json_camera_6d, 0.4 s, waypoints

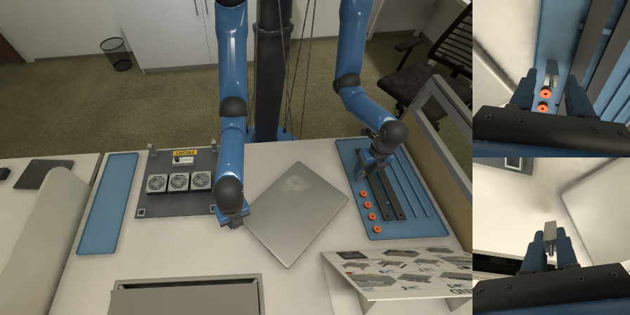R -6 211 750, 6 56 82, 91 -37 18, 19. L 482 53 869, 6 57 82, 100 -7 -2, 44. Base. Camera 1598, -6 -56 -83
{"right": {"position": [-0.006, 0.211, 0.750], "rotation": [-0.405, -0.740, 0.537, 0.912, -0.366, 0.184], "gripper": 0.019}, "left": {"position": [0.482, 0.053, 0.869], "rotation": [-0.040, -0.821, 0.569, 0.998, -0.065, -0.024], "gripper": 0.044}, "base": [0.000, 0.000, 0.000]}

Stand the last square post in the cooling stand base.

{"right": {"position": [-0.006, 0.210, 0.750], "rotation": [-0.405, -0.740, 0.537, 0.912, -0.366, 0.184], "gripper": 0.000}, "left": {"position": [0.483, 0.063, 0.884], "rotation": [-0.040, -0.820, 0.571, 0.998, -0.065, -0.023], "gripper": 0.044}, "base": [0.000, 0.000, 0.000]}
